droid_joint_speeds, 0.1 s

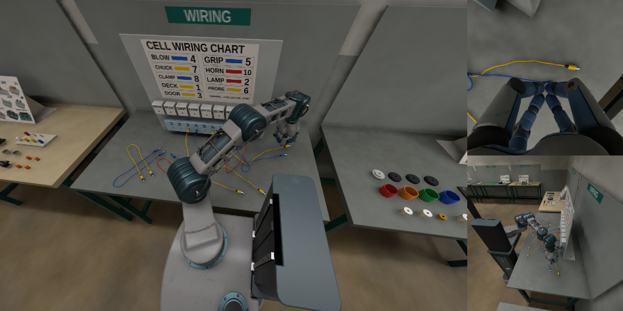R joints 66 71 54 51 -11 72 68, -248 -533 111, 0 -9 -100, -97 26 -2, 10, tips 0 -14 157, 14 0 157, 0 14 157, -14 0 157. Torso joints 590. Base. Head -83 52. Camera -51 88 735, 7 -62 -78, -99 -12 0

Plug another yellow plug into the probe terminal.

[-0.22, -0.01, -0.03, 0.07, 0.71, -0.19, 0.86, 0.94, 0.000, 0.000, 0.000, 0.000, 0.000, 0.000, 0.000, 0.000, 0.000, 0.000, 0.000, 0.000, 0.000, 0.000, 0.000, 0.00, 0.00, 0.00]
